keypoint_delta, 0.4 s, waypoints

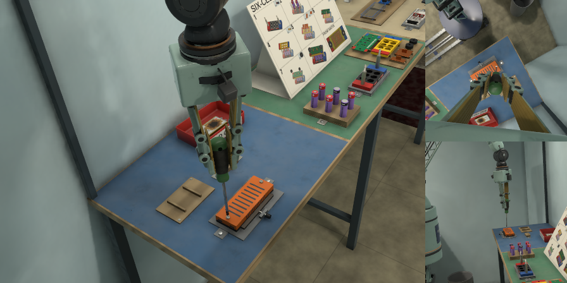R -32 572 647, 1 100 3, -98 2 -22, 30. Base. Camera 771, -5 63 77, 100 8 0

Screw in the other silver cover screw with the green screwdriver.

R500509501468501496529500502 B500500500
